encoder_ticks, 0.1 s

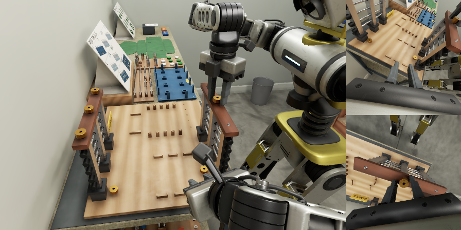R joints 105 4 -80 92 -74 100 -123, 350 62 1103, 0 1 -100, -56 83 0, 34. L joints 47 72 -40 95 -56 76 -59, 443 280 1026, 13 -77 -63, -96 -24 10, 24. Torso joints 421. Base. Camera 538 584 1419, -10 -82 -57, -99 12 -1
3245,2090,1137,3098,1203,3181,654,34,2578,2865,1598,3126,1414,2918,1381,24,421,0,0,2048

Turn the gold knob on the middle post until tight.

3237,2085,1146,3094,1195,3195,531,34,2578,2865,1598,3127,1414,2918,1381,24,421,0,0,2048
